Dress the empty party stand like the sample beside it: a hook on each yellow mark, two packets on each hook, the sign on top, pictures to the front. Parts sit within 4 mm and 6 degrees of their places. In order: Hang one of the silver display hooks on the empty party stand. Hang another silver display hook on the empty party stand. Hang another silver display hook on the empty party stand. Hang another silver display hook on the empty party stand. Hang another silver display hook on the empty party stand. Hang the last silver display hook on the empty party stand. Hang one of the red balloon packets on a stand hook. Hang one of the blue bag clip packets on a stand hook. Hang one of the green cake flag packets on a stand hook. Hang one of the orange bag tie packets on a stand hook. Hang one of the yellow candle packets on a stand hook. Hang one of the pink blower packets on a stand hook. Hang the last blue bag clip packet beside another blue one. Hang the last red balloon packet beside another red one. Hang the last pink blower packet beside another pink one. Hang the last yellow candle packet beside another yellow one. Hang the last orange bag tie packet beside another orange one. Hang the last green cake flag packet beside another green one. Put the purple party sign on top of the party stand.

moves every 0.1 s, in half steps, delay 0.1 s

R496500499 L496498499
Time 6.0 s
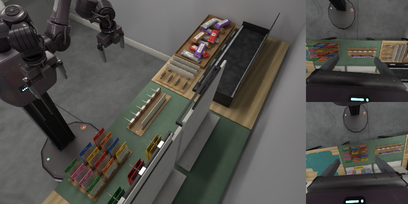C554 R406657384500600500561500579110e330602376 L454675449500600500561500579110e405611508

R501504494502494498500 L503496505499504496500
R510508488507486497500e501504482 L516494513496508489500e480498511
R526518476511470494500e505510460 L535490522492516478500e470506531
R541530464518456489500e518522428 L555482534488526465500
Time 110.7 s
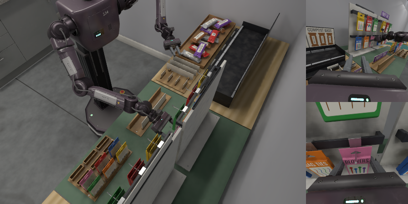C554 R531754383576542450445500416076e405727443 L540743523528505404404500472025e510672623

hold
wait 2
R494498499500500500514
hold
R496498501
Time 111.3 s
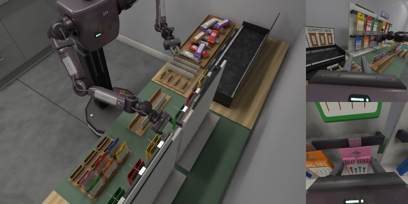C554 R531754382576542450445500416076e405726443 L539743523528505404404500472025e510672623

hold
hold
hold
R494496501
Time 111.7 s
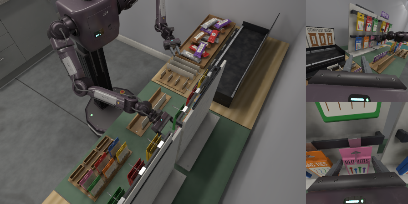C554 R531754383576542450445500416090e405726443 L539743523528505404404500472025e510672623

R482490509
R464482520e466520506
R432472529e434530507
R403468532e404530502
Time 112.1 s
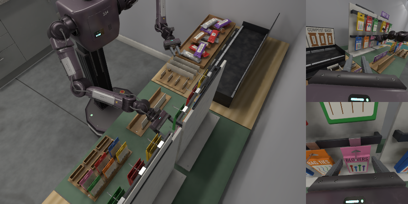C554 R528752385576542450445500416090e400729444 L540743523528505404404500472025e510672623

R384472523e390522501
R375482509
R370488498
R371490494
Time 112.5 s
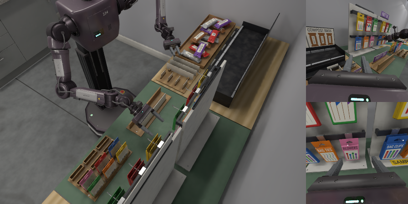C554 R503747390576542450445500416090e376734444 L539743523528505404404500472025e510672622

R371490492e385476511
R371490492e384464517
R370500490e385452519
R372514486
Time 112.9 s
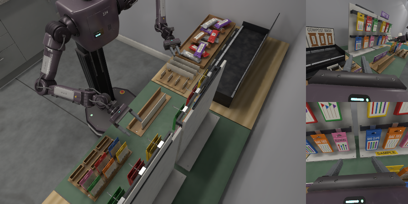C554 R475744389576542450445500416090e349728447 L539743523528505404404500472025e510673623

R388538477
R405558463
R426568457
R450562461
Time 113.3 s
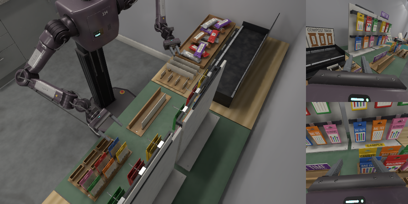C554 R450752384576542451446500416090e329717452 L539743523528505404404500472025e510673623

R473544471
R487526482
R495512493
hold
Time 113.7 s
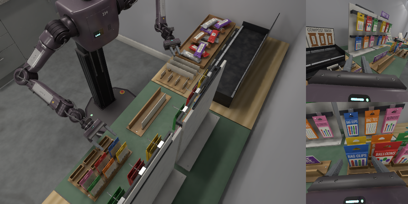C554 R443763377576542450445500416090e329717453 L539743523528505404404500472025e510673623

hold
hold
hold
R512506492
R525514484e534526492
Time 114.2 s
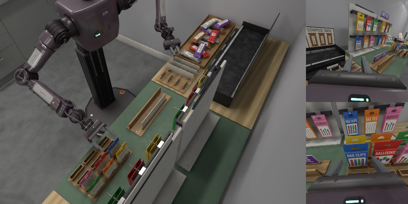C554 R443763377576542450445500416090e329718453 L539743523528505404404500472025e510673623

R527516482
R522514488
R515508493
R507502495500500500484
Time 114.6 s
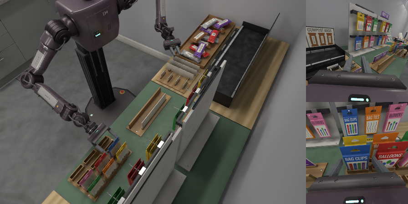C554 R449767373576542450445500416090e336722451 L539743523528506404404500472025e510673623

hold
R498500502
hold
hold
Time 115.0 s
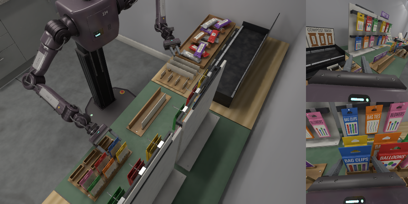C554 R450767372576542450445500416090e337723450 L539743523528505404404500472025e510673623

hold
R498496500
R498490500
R498482502500500498497
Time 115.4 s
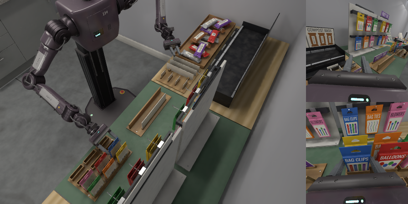C554 R450767372576543450445500416076e337723450 L539743523528506404404500472025e510673623

R498468502
R501454504
R520450524
R544450548
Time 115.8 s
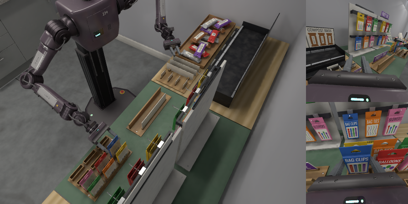C554 R450762372576542450445500416076e335721449 L539743523528505404404500472025e510673623

R568450566e526524500
R582452579e542536501
R591458585e557542502
R593462583e571544502
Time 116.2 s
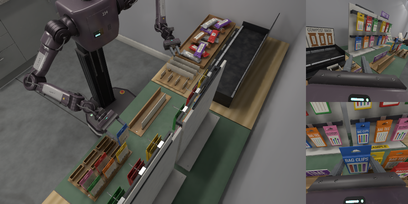C554 R465750386576542450445500416076e340725449 L539743523528505404404500472025e510673623

R598466580e583544502
R601474574e593540502
R606484571e603534502
R610492566e609524501
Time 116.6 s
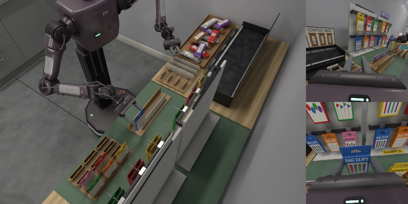C554 R487743404576542450445500416076e358734450 L539743523528505404404500472025e510673623

R613502560e613512501
R614512558e615504506
R611518560
R609520561e611480501
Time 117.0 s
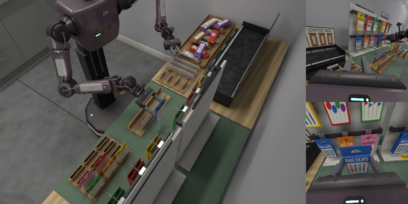C554 R513744417576542450445500416076e383738450 L540743523528505404404500472025e510673623

R605516565
R600512568
R586506566
R570502553
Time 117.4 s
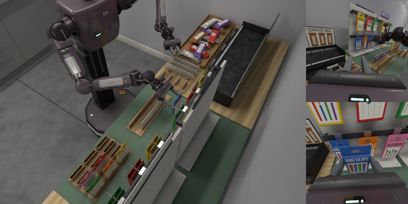C554 R535747430576542450445500416076e407733453 L539743523528506404404500472025e510672623

R547504534
R527502519
R509500506
R500498500
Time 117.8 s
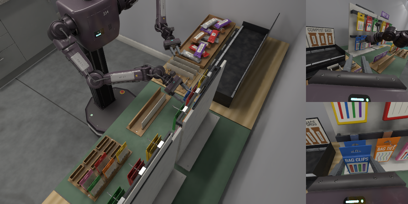C554 R550748441576542450445500416076e419729459 L539743523528505404404500472025e510672623

hold
hold
R505504495
R514508488
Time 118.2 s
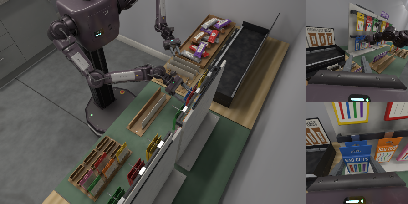C554 R550748441576542450445500416076e419729459 L539743523528505404404500472025e510672623

R515512486
R514514488
R514514488
R515512486
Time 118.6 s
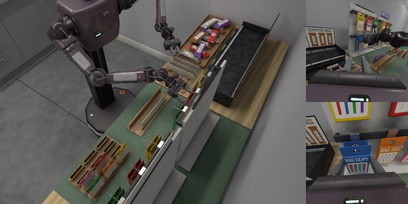C554 R554752438576542450445500416076e423727461 L540743523528505404404500472025e510672623

R517510487
R518506487
R512500490
hold
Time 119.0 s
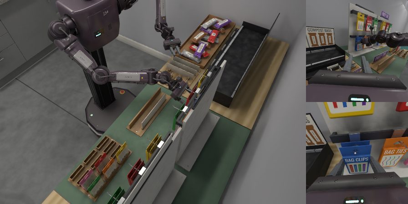C554 R559754435576542450445500416076e427724463 L539743523528505404404500472025e510672623

hold
hold
hold
hold
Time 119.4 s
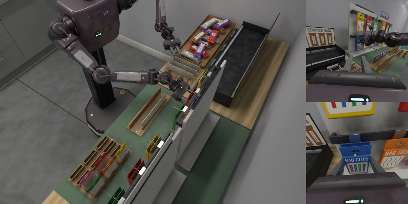C554 R560754435576542450445500416076e428723463 L539743523528505404404500472025e510672623

R496498499500500500514
hold
hold
hold
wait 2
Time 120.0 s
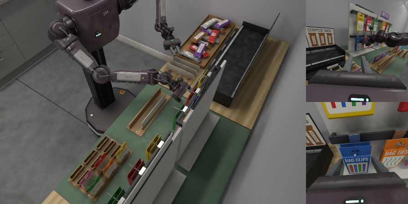C554 R560754435576542450445500416089e428723463 L539743523528505404404500472025e510672623

R491494505
R478488512e487514502
R460486507e469524491
R442488492e451528475
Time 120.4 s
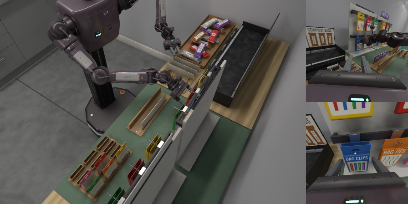C554 R557753436576542451445500416090e426725462 L540743523528505404404500472025e510672623

R420494468e431532464
R399500448e408534458
R387502438e396530458
R383502435e391522463
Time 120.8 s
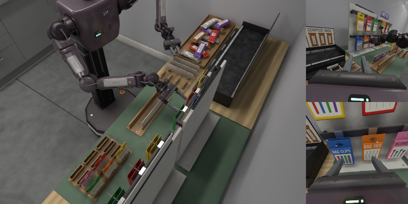C554 R538752428576542451445500416090e409732455 L539743523528505404404500472025e510672623

R383504435e390512469
R383506435e389504475
R383504435e390496479
R383504437e392486481
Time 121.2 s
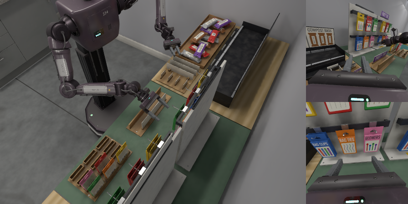C554 R512753414576542451445500416090e383736447 L539743523528505404404500472025e510672623

R383506437e391474483
R383506439e395462486
R380506441e396450488
R380508441
